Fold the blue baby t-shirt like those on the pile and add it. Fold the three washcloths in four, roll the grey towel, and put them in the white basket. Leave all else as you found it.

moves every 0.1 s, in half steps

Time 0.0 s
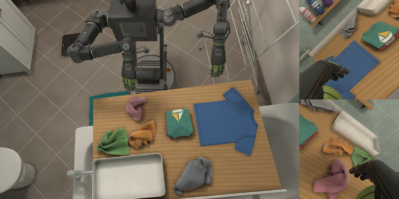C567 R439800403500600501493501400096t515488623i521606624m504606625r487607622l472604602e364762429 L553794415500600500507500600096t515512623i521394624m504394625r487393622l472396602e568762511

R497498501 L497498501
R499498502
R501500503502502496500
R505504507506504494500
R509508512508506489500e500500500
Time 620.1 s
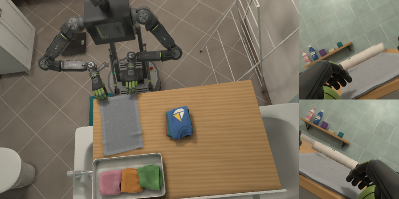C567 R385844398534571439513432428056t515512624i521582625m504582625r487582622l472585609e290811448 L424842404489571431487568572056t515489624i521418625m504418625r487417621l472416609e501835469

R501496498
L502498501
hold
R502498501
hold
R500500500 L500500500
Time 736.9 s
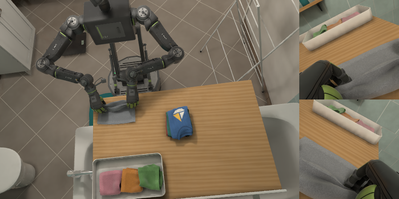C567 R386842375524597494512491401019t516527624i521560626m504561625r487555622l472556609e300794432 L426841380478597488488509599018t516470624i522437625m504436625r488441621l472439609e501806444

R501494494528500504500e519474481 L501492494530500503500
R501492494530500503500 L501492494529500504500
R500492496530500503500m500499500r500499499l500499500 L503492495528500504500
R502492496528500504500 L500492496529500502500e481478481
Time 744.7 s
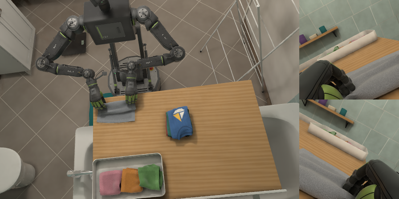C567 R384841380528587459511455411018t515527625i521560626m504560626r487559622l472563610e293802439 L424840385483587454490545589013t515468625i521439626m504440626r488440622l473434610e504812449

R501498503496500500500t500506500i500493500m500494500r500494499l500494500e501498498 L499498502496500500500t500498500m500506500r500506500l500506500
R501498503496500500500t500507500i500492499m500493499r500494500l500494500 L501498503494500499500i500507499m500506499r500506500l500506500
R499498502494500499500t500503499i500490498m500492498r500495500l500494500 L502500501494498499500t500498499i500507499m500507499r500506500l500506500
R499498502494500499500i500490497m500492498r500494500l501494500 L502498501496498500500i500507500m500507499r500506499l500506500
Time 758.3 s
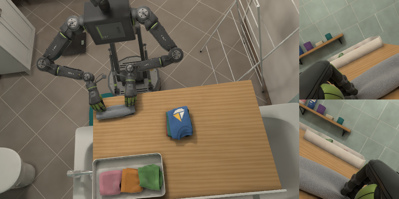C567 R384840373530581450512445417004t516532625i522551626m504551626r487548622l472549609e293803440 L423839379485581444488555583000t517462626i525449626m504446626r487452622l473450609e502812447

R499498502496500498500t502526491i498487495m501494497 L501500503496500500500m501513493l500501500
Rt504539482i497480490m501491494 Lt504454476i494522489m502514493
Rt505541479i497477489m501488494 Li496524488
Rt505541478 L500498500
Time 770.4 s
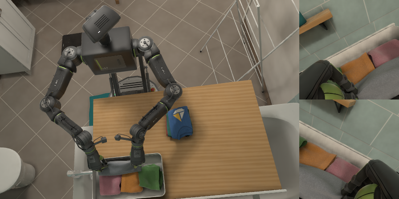C567 R397826284523597494509492401000t515536625i521550626m502549625r487547622l472549609e325784361 L438824287478597489491509599000t517460626i523447626m509446627r487453622l472451609e494792376

R498492508 L499492506503500499500
R498486512503500499500 L499486511
R498482512 L500482513502500501500
R500482513502500501500 L500484513504500502500
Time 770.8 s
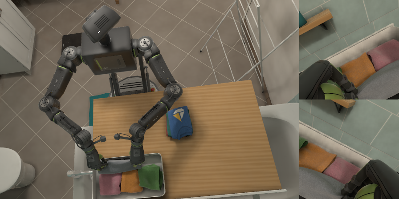C567 R397824285524597495508493401000t515536625i521550626m502549625r487547622l472549609e324783362 L438822289478597491491507599000t517460626i523447626m509446627r487453622l472451609e495791376

R501484512502500501500 L501484512
R500484509 L501484510
R498486508503498499500 L500484509501500498500
R497486510 L498486508
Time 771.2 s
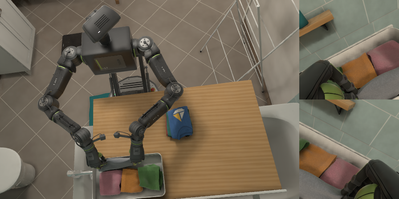C567 R397821287523597496509494401000t515536625i521550626m502549625r487547622l472549609e323782362 L438820291477597492491506599000t517460626i523447626m509446627r487453622l472451609e496790376

R498490508502500501500 L499490506
hold
hold
hold
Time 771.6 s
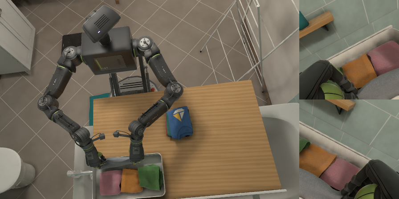C567 R397820288523597497509495401000t515536625i521550626m502549625r487547622l472549609e323781362 L438819291478597493491506599000t517460626i523447626m509446627r487453622l472451609e496789376

hold
R499498502
hold
hold
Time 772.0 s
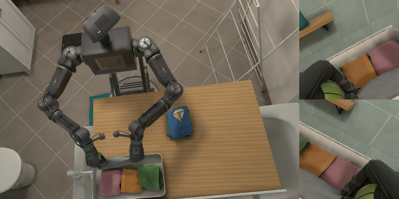C567 R397820288523597497509495401000t515536625i521550626m502549625r487547622l472549609e323781362 L438819291478597493491506599000t517460626i523447626m509446627r487453622l472451609e496789376

hold
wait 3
R500504500 L501506498
R500512496 L500514496
R501518494 L501518494
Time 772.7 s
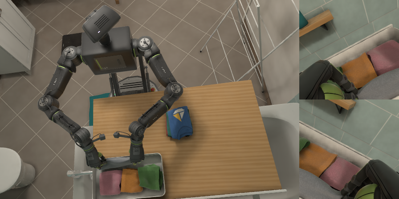C567 R397821287523597498509495401000t515536625i521550626m502549625r487547622l472549609e323782362 L438820291478597493491505599000t517460626i523447626m509446627r487453622l472451609e495790376

R499516493 L501516494
R500514496 L500514496502500501500
R501514498 L500514500
R500516500 L500514500
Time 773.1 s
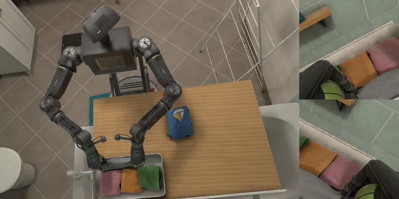C567 R397825286523597497509495401000t515536625i521550626m502549625r487547622l472549609e324784362 L438824289477597494491504600000t517460626i523447626m509446627r487453622l472451609e494792376

R500516500502500501500e504504500 L500516500
R498516499e509500496 L498516499
R498514499 L500516500502500501500
R500516500501500498500 L500516500
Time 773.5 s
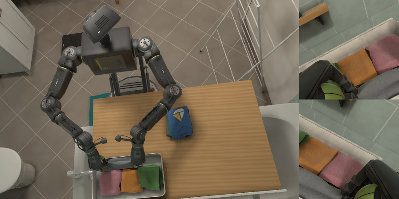C567 R397829285523597498509496400000t515536625i521550626m502549625r487547622l472549609e325785361 L438828289477597494491504600000t517460626i523447626m509446627r487453622l472451609e494794376

R500514500 L500514500
R500508500 L500508500501500498500
hold
hold
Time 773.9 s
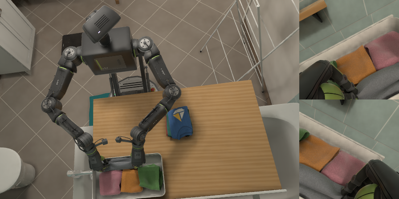C567 R397832285524597499509497400000t515536625i521550626m502549625r487547622l472549609e325786361 L438831288478597495491503600000t517460626i523447626m509446627r487453622l472451609e493795376

hold
L501498503
Rt505540479 Lt504457477m496514493
R499496502502500501500t503529487i498486494m503495497r500505501l499505501 Lt502469485i497515493m496508495r500495500l499495501
Rt501507496i500504499m502509499r500511500l499513501 L499498502502500501500t499495496i498497498m497495498r499485501l498487501
R500496500t500490500i501516501m501514500r499520500l500519500 L500496500t498514498i499486499m501488499r499481500l499481500
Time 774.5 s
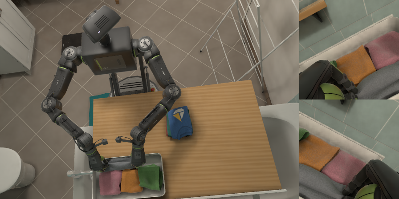C567 R397832285523597500509497400001t514536624i518552626m503552625r487552622l471554610e326786361 L438831288478597495491503600000t516459625i523445626m504446625r487447622l471446610e493795376

Rt501487500i503518500m501517500r500515500 Lt498518499i499483500m501486500r501487500l500486500
R500496500502500501500t500484501i502517499m501514501r501509500 L500496500t499520499i499486499m501486500r501491499l501492499
Rt500494500i501507499m501507500r501505500l501506499 Lt500508500i499495499m500493500r501495500l501494499
Ri500501500m500502500 L500496500502500501500m500498500
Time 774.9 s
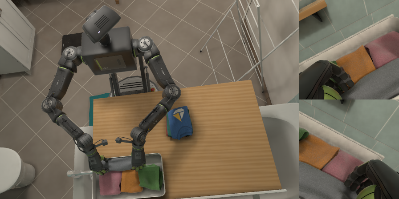C567 R397832284523597500509498400033t515523624i521571625m504570625r488567622l472569609e326786361 L438830288477597496491502600033t515478624i521429625m505429625r488432622l472431609e493795375

R502498501 Lt500498501i500501501l501497500
R500496500503500499500t500501500l500501500
R500496500i500499500 L500498500503500499500
Li500501500
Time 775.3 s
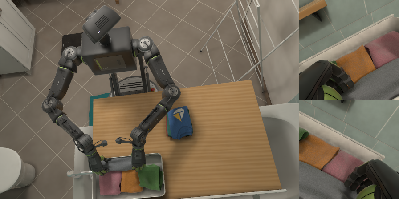C567 R397831284523597502509500400031t515524624i521570626m504570625r488570622l472572609e327786361 L438830287477597497491501600031t515476624i521430626m504430625r488431622l473428609e492794375

R500496500 L497494501
R499482502 L499482502e497486496
R499466502 L502468501
R499454502 L502452501
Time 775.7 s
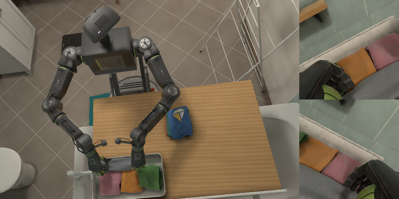C567 R397828284523597502509500400030t515524624i521569626m504570625r488570622l472572609e327784361 L438827287477597498491500600030t515476625i521431626m504430625r488431622l473428609e492792374

R500446504 L498446504
R500440509 L499440506
R500442513 L501442512
R498446517 L499446518
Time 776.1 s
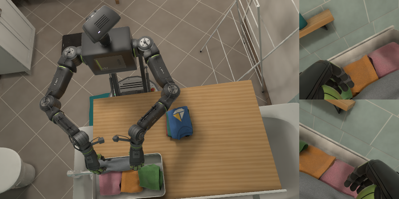C567 R397816285523597502509500400030t515524624i521569626m504570625r488570622l472572609e327779361 L438815288477597498491500600030t515476625i521431626m504430625r488431622l473428609e492786374

R498454521 L499454522
R499472515 L499472515
R501490507 L499490506
L499498502
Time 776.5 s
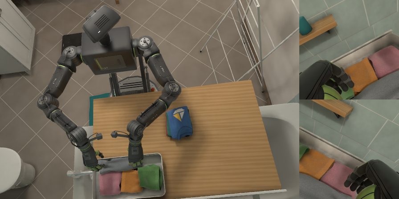C567 R397810288523597502509499400030t515524624i521569626m504570625r488570622l472572609e326776361 L438809291477597498491500600030t515476625i521431626m504430625r488431622l473428609e493784374

hold
hold
hold
hold
R500498504 L500496504
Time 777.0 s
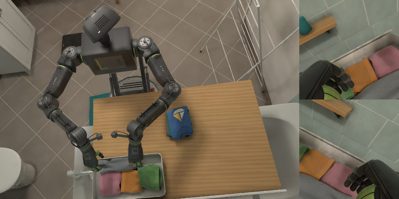C567 R397810287523597502509500400030t515524624i521569626m504570625r488570622l472572609e326776361 L437809291477597498491500600030t515476625i521431626m504430625r488431622l473428609e493784374

Re499492502
hold
hold
hold
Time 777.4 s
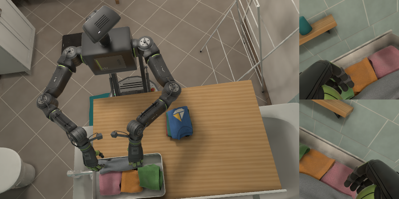C567 R397810288523597502509499400030t515524624i521569626m504570625r488570622l472572609e325775361 L438809291477597498491500600030t515476625i521431626m504430625r488431622l473428609e493784374

B499502503
B496507511
B491513523
B485520536
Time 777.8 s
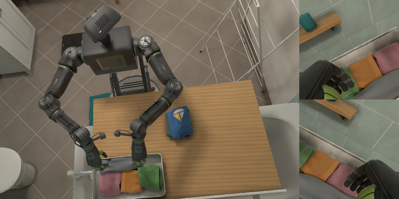C567 R404811289523597503512500401030t515524624i521569626m504570625r488570622l472572609e331775361 L445809294478597497488500599030t515476625i521431626m504430625r488431622l473428609e498784379

B481527547
B477532556
R503496504 B474536563
B471539569
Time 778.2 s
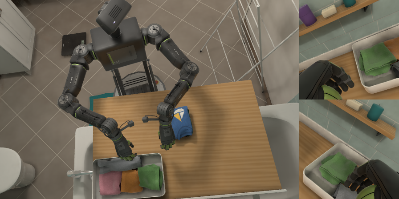C567 R445810303522597506529500404030t515524624i521569626m504570625r488570622l472572609e359775361 L484809315478597493471500596030t515476625i521431626m504430625r488431622l473428609e521784408

B469541573
B468542576
B469541576
B470540573
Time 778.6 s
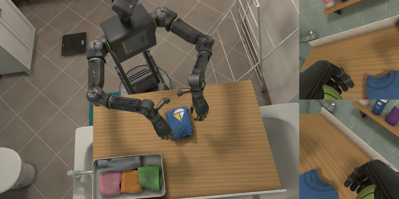C567 R494810333520597511550500413030t515524624i521569626m504570625r488570622l472572609e397775370 L529809353480597488450500587030t515476625i521431626m504430625r488431622l473428609e545784452

B471538568
B474535562
B478530555
B482525545
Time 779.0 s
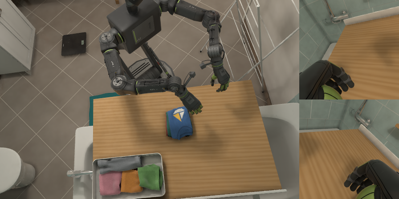C567 R529810367517597515566500425030t515524624i521569626m504570625r488570622l472572609e428775383 L560809393483597484434500575030t515476625i521431626m504430625r488431622l473428609e556784492

B487519534
B492513522
B496506510
hold
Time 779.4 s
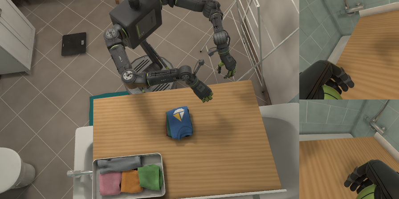C567 R541810381516597516571500430030t515524624i521569626m504570625r488570622l472572609e438775390 L570809410484597483429500570030t515476625i521431626m504430625r488431622l473428609e558784508

hold
hold
hold
hold
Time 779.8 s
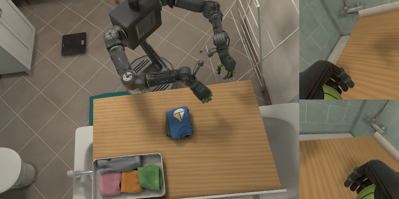C567 R540810380517597516571500430030t515524624i521569626m504570625r488570622l472572609e438775390 L569809408484597484429500571030t515476625i521431626m504430625r488431622l473428609e558784508

hold
hold
hold
R476484503498502499500t500490500i500510500m500509500r500510500l500509500 L493502535500492496500t500509500i500491500m500491500r500491500l500491500
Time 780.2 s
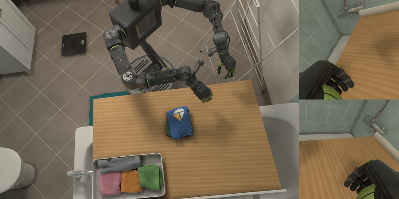C567 R540810380516597516571500430030t515524624i521569626m504570625r488570622l472572609e438775390 L569809409484597484429500570030t515476625i521431626m504430625r488431622l473428609e558784508

R453472507496502500500t500478500i500522500m500518500r500518500l501518500 L486504568500484491500t500513500i500487500m500488500r500488500l500490500
R443464508494504499500t500477500i500523500m500523500r500523500l500519498 L485504583501482489500r500489500
R444464506496504500500 L483504582501482489500l500495500
R445468505496504500500l500506498 L485508578501482489500
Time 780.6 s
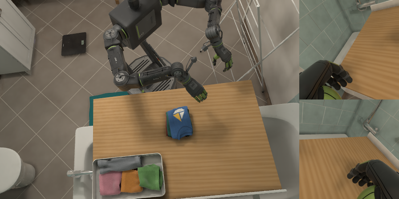C567 R530803381518598512569496428076t515502624i521593626m504592626r488592622l473591609e428772387 L567810425494598482421506561054t515488625i521418626m504419625r488418622l472418609e562786521

R448470504496502500500 L486508577503482490500
R448468504496502500500 L486508577503482490500e509498550
R445468505496504500500 L485508578503482490500
R444468506496504500500 L487514575502482492500
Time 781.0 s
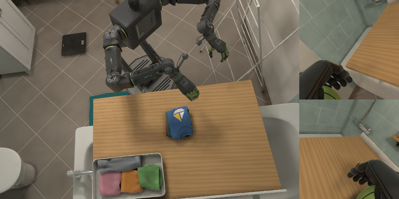C567 R518797381518598508567493426080t515499624i521594626m504594625r488595622l473595607e418770385 L564812441504598483414512549055t515488625i521418626m504418625r488418622l472416609e564786533

R447468506496504500500 L488524569502482492500
R450470505496502500500e462486500 L489542558502484492500
R452470504497502501500e461482501 L491556550504484493500
R452472504497504501500 L493570542506484494500
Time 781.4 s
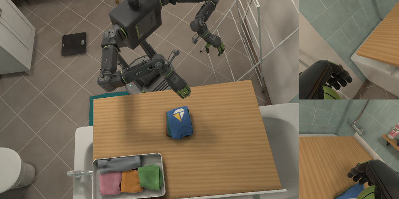C567 R507791382519598504565491425080t515499624i521594626m504594625r488595622l473595607e408767385 L562821455512598485409517538055t515488625i521418626m504418625r488418622l472416609e564790540

R452472504496504500500 L493576537506484494500
R454472505496502500500 L494578536504482493500e494532506
R452472506496502500500 L494580536504482493500
R452472506496502500500 L494580536504484493500
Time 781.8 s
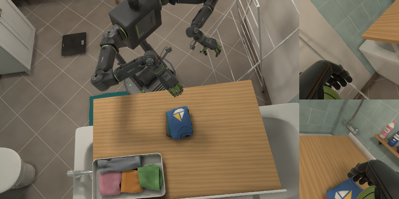C567 R497785382519598500563488424080t515499624i521594626m504594625r488595622l473595607e400765386 L562839463519598491406521526055t515488625i521418626m504418625r488418622l472416609e563798542

R454470505496504500500 L493580535503484495500
R454472505 L495578534503484495500
R457474504497502501500 L496580532503484495500e488536496
R460474503496502500500 L496580529502486496500e489532499
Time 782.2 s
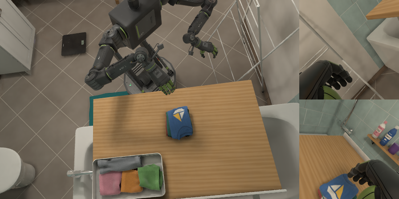C567 R487779383520598497562485423080t515499624i521594626m504594625r488595622l473595607e392765387 L561857470524597496404524515055t515488625i521418626m504418625r488418622l472416609e561807543

R461476504497502501500 L496578525501490498500
R464478503497502501500 L497578523500492500500
R466480504497502501500 L498580521500492500500
R468480505496502500500 L497578519500492500500e485532499
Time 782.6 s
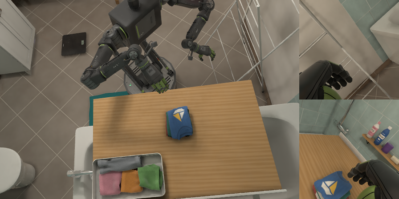C567 R480775383519598495560484422080t515499624i521594626m504594625r488595622l473595607e387764389 L561873475525597498404525509055t515488625i521418626m504418625r488418622l472416609e557815544

R468478505496504500500 L497578519500492500500e484530496
R466478504 L497578519500492500500e482532495
R466478504498502499500 L498580521500492500500e481534497
R466480504497502501500 L498580521500492500500e480534496
